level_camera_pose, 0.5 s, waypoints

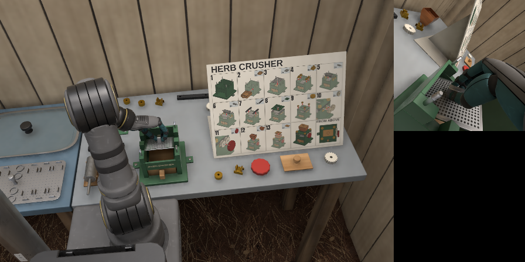R -160 846 730, 22 97 2, 97 -22 12, 6, tips 12 31 104, 18 50 107, 4 50 107. Base. Camera 956, -4 75 66, 100 5 0
R460711432522597502597478512006t500500500i500500500m500500500 B500500500

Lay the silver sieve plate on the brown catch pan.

R460716431519598503597481512000t503521490i499488496m500492497
